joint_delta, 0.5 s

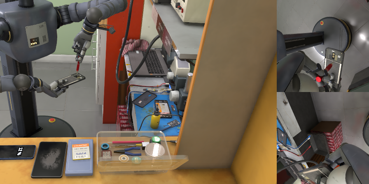R joints 49 66 -72 131 -84 27 -46, 391 -47 912, 8 99 15, 18 14 -97, 2, tips 15 36 124, 22 53 125, 4 53 126, -12 49 120, -27 49 109. L joints 113 29 -93 103 130 -85 -155, 424 11 1039, 18 -64 -75, 70 -45 56, 4, tips 14 -35 124, 24 -58 128, 5 -51 125, -10 -43 56, -22 -42 51. Torso joints 610. Camera 1371 -853 1711, -47 69 -55, 78 61 10

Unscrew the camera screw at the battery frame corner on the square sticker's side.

R500500500501500500501498t504529487i498478488m500497499r501495497l500500500 L505506501516487511511499t500500500i499494501m501506497r500499500l501500500
